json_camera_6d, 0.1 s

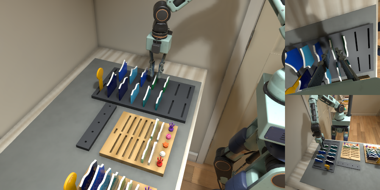R 62 -103 1040, -4 76 65, 94 24 -22, 22. Base. Camera 688, 4 -76 -65
{"arm": {"position": [0.062, -0.103, 1.040], "rotation": [0.327, -0.604, 0.727, 0.944, 0.240, -0.225], "gripper": 0.022}, "base": [0.000, 0.000, 0.000]}

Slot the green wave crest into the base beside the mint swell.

{"arm": {"position": [0.062, -0.094, 1.048], "rotation": [0.328, -0.606, 0.725, 0.944, 0.242, -0.225], "gripper": 0.022}, "base": [0.000, 0.000, 0.000]}
